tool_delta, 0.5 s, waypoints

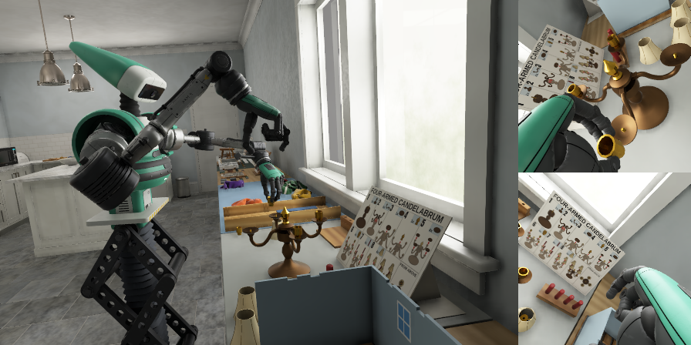R 13 75 799, -1 100 0, 98 1 21, 40, tips 15 9 117, 15 85 118, 6 43 74, -10 40 66, -22 39 59. L 22 305 1267, -1 100 0, -56 0 83, 22, tips 15 -27 124, 24 -64 126, 6 -64 125, -10 -43 56, -22 -42 51. Base. Camera 538, -1 16 99, 100 8 0

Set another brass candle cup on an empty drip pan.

R500500500500500500501t500500500i500499500m500501500r500500500l500500500 L510460496500500504485t501494499i499504499m500503499r500500501l500500501 B500500500
